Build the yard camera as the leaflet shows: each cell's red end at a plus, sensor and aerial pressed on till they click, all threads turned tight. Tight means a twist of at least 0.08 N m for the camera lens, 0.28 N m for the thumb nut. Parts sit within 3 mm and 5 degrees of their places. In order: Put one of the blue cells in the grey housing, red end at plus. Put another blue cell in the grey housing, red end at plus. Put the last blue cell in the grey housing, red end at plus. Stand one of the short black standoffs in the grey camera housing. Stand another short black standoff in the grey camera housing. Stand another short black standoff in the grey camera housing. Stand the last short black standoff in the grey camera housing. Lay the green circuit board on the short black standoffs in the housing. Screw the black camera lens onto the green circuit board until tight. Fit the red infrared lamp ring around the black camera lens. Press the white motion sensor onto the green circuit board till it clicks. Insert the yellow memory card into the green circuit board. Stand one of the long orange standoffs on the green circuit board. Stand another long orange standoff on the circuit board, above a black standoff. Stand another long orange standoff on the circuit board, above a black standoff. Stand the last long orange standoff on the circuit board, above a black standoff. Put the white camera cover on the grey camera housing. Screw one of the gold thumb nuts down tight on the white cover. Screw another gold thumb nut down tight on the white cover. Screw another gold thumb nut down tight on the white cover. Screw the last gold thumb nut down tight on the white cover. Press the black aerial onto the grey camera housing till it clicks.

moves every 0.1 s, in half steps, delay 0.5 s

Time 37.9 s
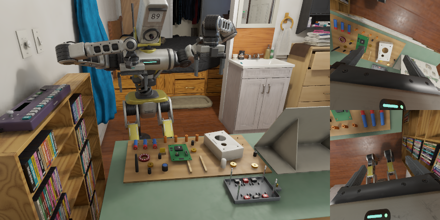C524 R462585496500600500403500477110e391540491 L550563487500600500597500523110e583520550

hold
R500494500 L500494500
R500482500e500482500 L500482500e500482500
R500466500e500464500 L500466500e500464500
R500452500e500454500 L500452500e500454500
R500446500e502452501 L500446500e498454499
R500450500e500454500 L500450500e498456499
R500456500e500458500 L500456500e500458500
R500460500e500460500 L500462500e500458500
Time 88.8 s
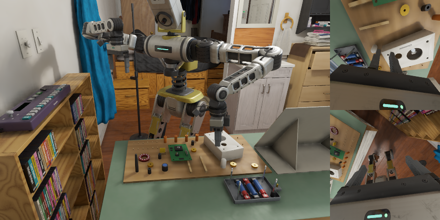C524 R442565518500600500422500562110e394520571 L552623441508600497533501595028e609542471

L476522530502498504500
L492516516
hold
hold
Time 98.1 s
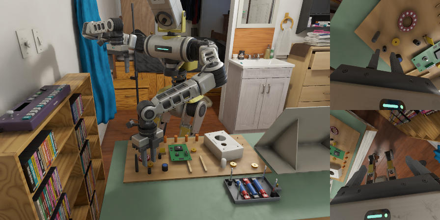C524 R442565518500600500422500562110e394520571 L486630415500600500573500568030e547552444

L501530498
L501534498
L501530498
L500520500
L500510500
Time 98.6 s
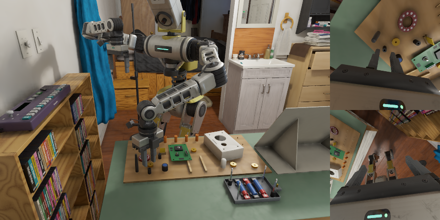C524 R442565518500600500422500562110e394520571 L486631415500600499573501568030e547552444

hold
hold
L500500500500500500479
hold
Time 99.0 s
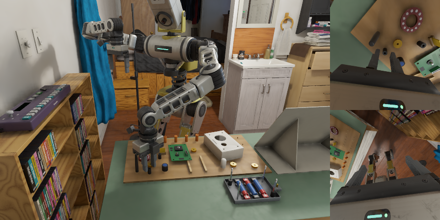C524 R442565518500600500422500562110e394520571 L486637414500600500573500568030e545554445

hold
hold
hold
hold
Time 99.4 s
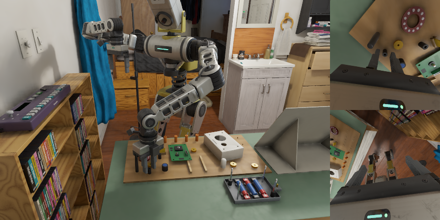C524 R442565518500600500422500562110e394520571 L486638414500600499573500568028e545555445

L500486500
L503470499
L523450491500496500500
L548440481503492499500
L575448468502488501500
L594464461500486500500
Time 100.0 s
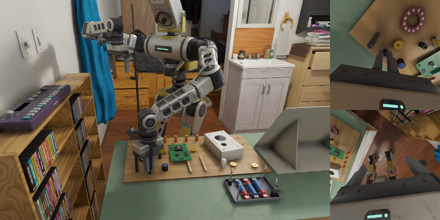C524 R442565518500600500422500562110e394520571 L486637414500600500573500568013e546554445

L606476457501484498500
L607480455501484498500
L607482455500484500500
L607480455500484500500
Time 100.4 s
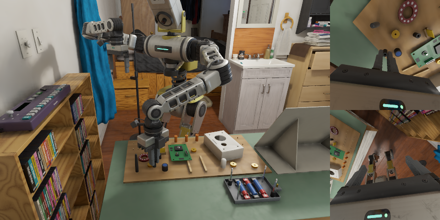C524 R442565518500600500422500562110e394520571 L495626411499600500569500572013e556548444

L607480455500484500500
L607482455501484498500
L609482456501484498500
L606482457500484500500
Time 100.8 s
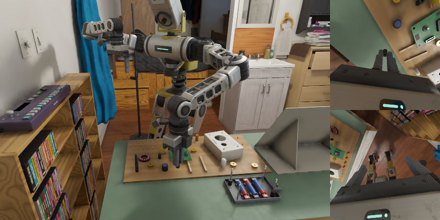C524 R442565518500600500422500562110e394520571 L518621401500600500560500580013e571546446

L601486458498486499500
L590494463498488499500e507496500
L564504475500490500500
L536510485
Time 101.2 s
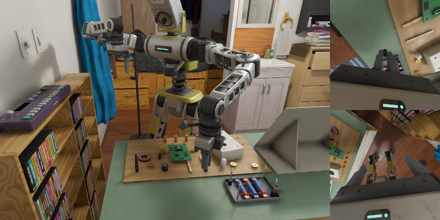C524 R442565518500600500422500562110e394520571 L542617392500600501550499586013e581545450

L514510493499498497500
hold
hold
hold
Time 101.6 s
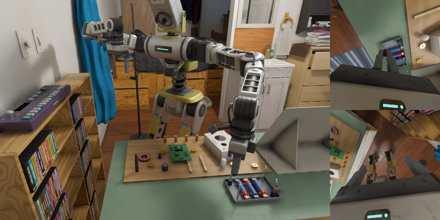C524 R442565518500600500422500562110e394520571 L561615384499600500542500591013e583544451

hold
hold
hold
L500512500499500502500
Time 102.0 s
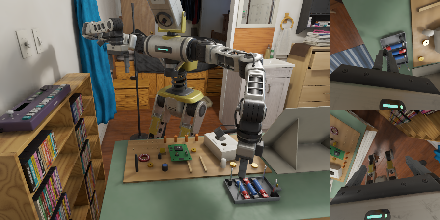C524 R442565518500600500422500562110e394520571 L562617383501600500541500591013e583545450

L500524500496500502500
L500528500
L500522500
L500514500
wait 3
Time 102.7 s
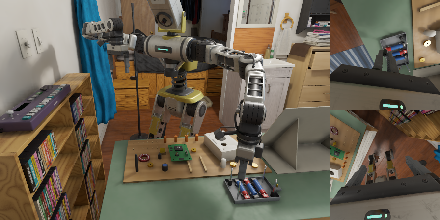C524 R442565518500600500422500562110e394520571 L562620383500600499541501591013e583546451

L500520500
L500542500
L500558500
L500562500
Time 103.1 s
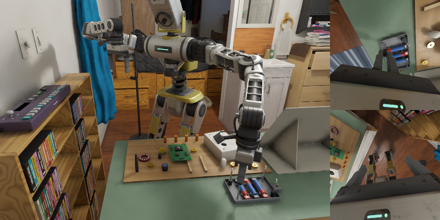C524 R442565518500600500422500562110e394520571 L562622383499600498541502591013e582547450

L500554500
L500538500
L500520500
L500510500500500500510
